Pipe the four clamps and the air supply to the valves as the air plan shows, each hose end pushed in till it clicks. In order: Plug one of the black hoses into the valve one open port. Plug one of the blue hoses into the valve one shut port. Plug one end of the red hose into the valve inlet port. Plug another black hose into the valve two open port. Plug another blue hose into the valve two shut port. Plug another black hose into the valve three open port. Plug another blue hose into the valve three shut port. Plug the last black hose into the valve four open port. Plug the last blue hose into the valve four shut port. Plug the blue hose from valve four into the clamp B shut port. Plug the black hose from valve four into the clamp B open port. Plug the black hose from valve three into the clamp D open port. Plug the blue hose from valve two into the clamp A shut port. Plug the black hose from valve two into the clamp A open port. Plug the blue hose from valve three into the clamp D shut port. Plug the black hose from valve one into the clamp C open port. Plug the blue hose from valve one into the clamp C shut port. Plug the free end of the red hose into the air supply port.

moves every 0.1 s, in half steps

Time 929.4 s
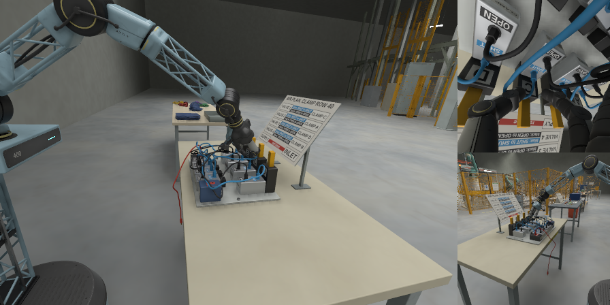C519 R523573468536583543430494571029t500472676i530627655m500525679r470626656e402459409

R472412408500498502500t500498500i500498502
R467418396t500500501r500502498e448442447
R465432392t500503500r500505496
R467442398i500501499
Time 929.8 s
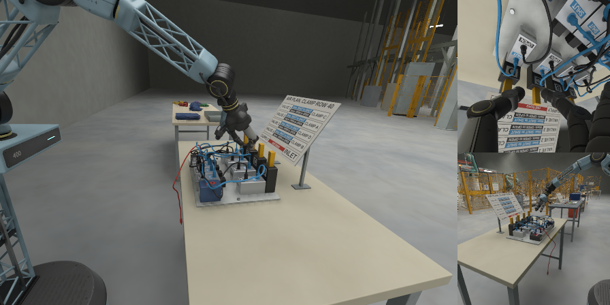C519 R517556447536583543429494570029t500472676i530625657m500524678r470623659e390446398

R475458419502500500500r500502498
R483472447
R490488475
hold
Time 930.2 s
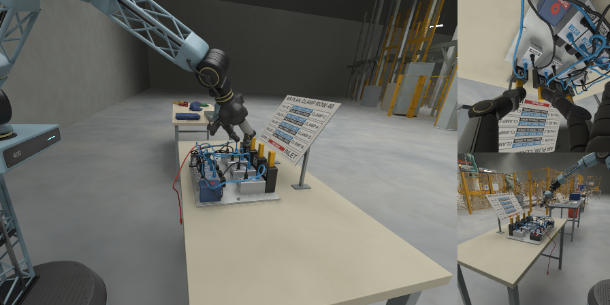C519 R512549434536582544429493570027t500474676i530625657m500524678r470625656e384442391

hold
hold
hold
hold
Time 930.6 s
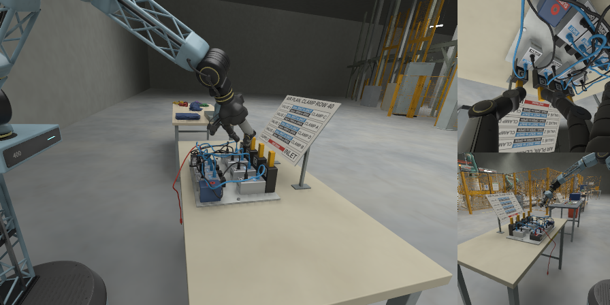C519 R512549434536582544429493570027t500474676i530625657m500524678r470625656e384442391

hold
hold
hold
hold
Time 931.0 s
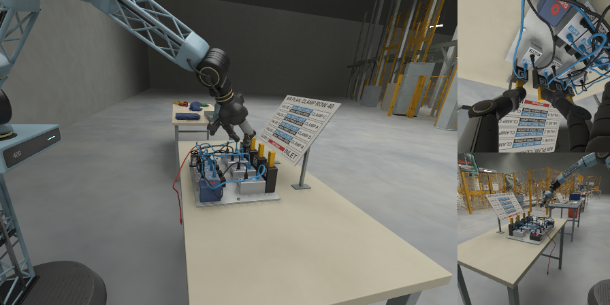C519 R512549434536582544429493570027t500474676i530625657m500524678r470625656e384442391

hold
hold
hold
hold
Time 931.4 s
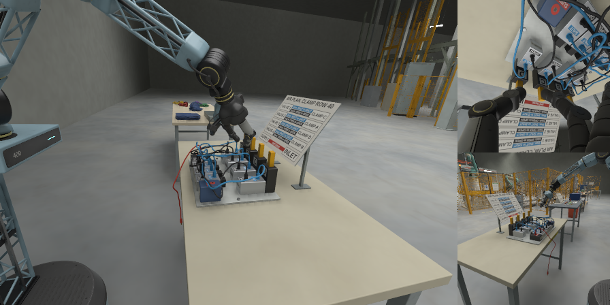C519 R512549434536582544429493570027t500474676i530625657m500524678r470625656e384442391

R484500505498500502500
R464498508496502504500
R437496516492504505500
R415496522490506507500
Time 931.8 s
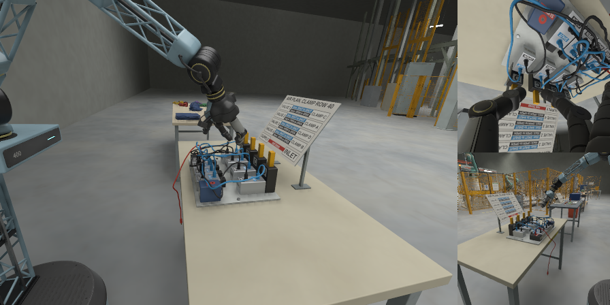C519 R505549436535584541430494572027t500474676i530625657m500524678r470625656e380437393

R392496529491508509500
R376496532491508511500
R368496535491508511500e415436554
R370498532491508511500e413442554
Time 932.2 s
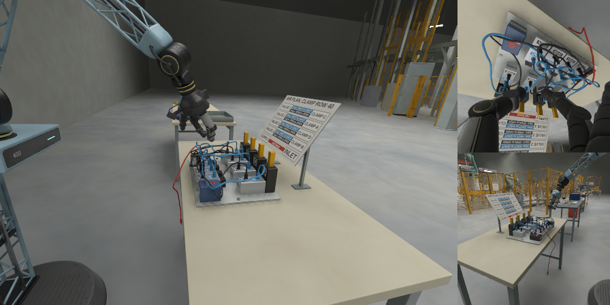C519 R476548443532589533436495577027t500474676i530625657m500524678r470625656e363423403

R370498532491508511500e413450548
R370496532493506510500e411454544
R370496532495506510500
R370498534495506510500
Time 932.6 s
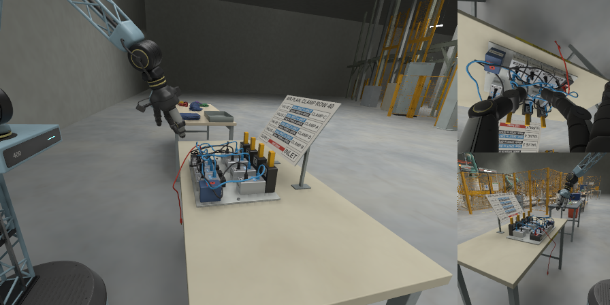C519 R448548450528592527441495581027t500474676i530625657m500524678r470625656e343413412

R374504534495506512500
R384514536497506512500
R402536538497508512500
R421560543499508510500
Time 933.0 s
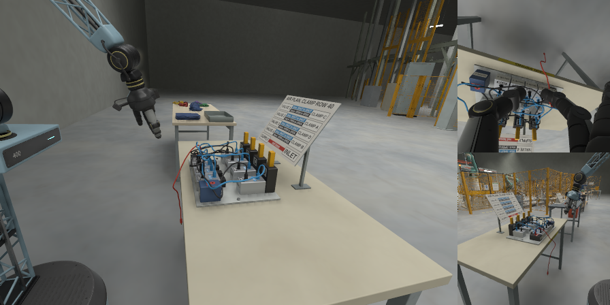C519 R425553458523594523446493584027t500474676i530625657m500524678r470625656e329408417

R443586548499508508500
R457606549499508508500
R465616550498508506500
R467618550498508504500
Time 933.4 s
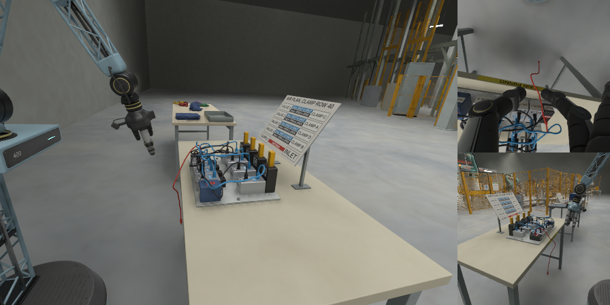C519 R415577469520596521452491587027t500474676i530625657m500524678r470625656e343413423

R467618550498508504500
R469620550498508504500
R469618550498508502500
R469614550498508502500
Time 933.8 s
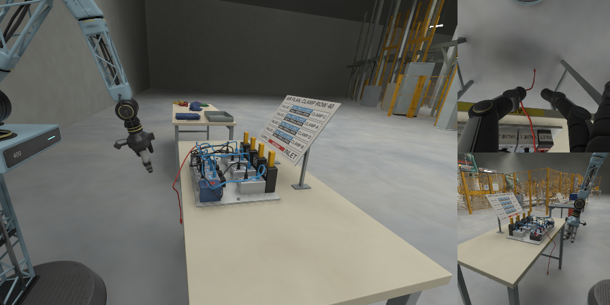C519 R408602480518597518458491590027t500474676i530625657m500524678r470625656e363425440

R471610548498508502500
R477610546498510500500e570584584
R487608543500510496500e569590576
R501606540499508492500
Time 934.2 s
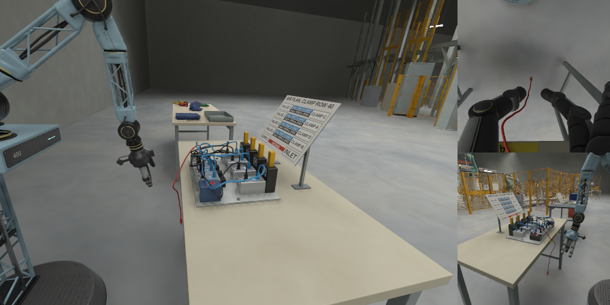C519 R404623488519597515464492593027t500474676i530625657m500524678r470625656e379443458

R518602537503508488500e555600575
R536602534505508484500e549606571
R550600533507508480500e541610572
R558600532509510477500
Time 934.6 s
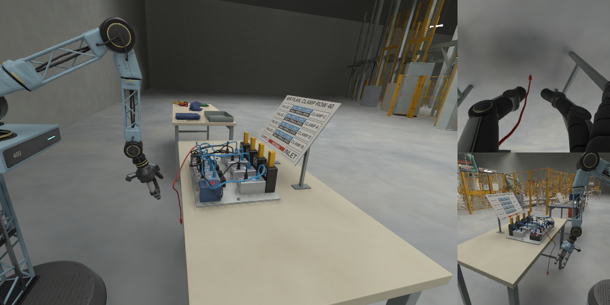C519 R413648497532593517470493595027t500474676i530625657m500524678r470625656e389466474

R560598530508510475500
R558590526509508477500
R550578523509506479500
R539556515507506484500
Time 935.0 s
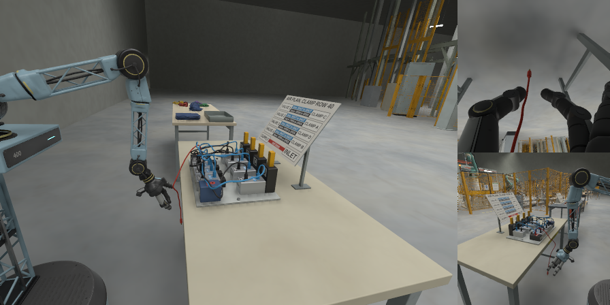C519 R424667502546587519475492596027t500474676i530625657m500524678r470625656e396489484

R527534510505504490500
R514514505
hold
R500500500500500498500
